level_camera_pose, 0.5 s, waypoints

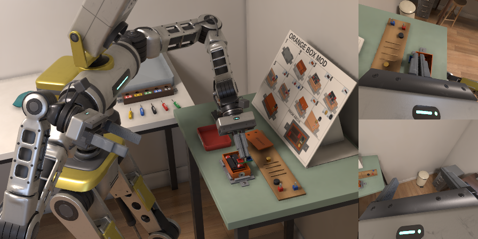R -163 659 952, 89 37 -28, -12 -39 -91, 110. L 110 1002 1352, 17 67 -72, -97 0 -23, 4. Base. Camera 1910, -5 54 84, 100 9 0
R459665488589537472488461409110 L527750588517567428403500477004 B500500500

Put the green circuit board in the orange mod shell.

L525752585517567428403500477000
